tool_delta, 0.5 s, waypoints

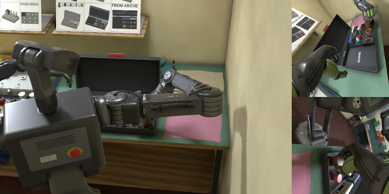R -33 1062 1154, -22 94 25, -75 0 -67, 31, tips 15 23 124, 21 69 125, 3 69 125, -12 63 122, -28 66 109. L -415 963 1263, 16 98 7, -87 17 -46, 55, tips 15 -12 124, 21 -82 125, 4 -82 126, -13 -82 122, -28 -85 109. Base. Camera 1953, -2 63 77, 100 4 0

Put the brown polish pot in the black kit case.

R503500511499501502485t499513497i499494499m500493498r500500500l500500500 L500500500500500500501t499499500i499500500m500501500r500500500l500500500 B500500500
